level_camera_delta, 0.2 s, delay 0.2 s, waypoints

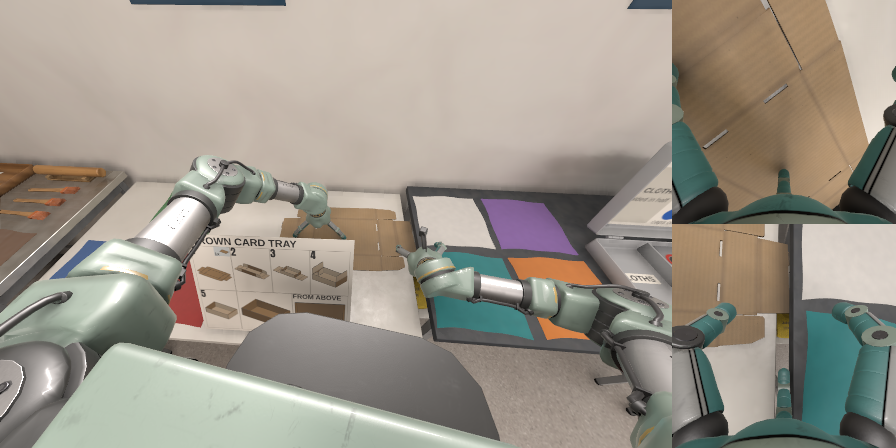R 260 608 370, 19 73 66, 89 15 -43, 116, tips 0 -66 147, 57 33 147, -57 33 146. L -60 680 566, 2 93 36, 6 -36 93, 142, tips 0 109 127, 94 -54 130, -93 -54 130. Base. Head 12 50. Camera 1505, 0 77 64, 100 0 0

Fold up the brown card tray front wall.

R501500499500501500501t500499500i501500500m499500500 L500503501499500500500t500501500i501499498m498499498 B500500500 E500500
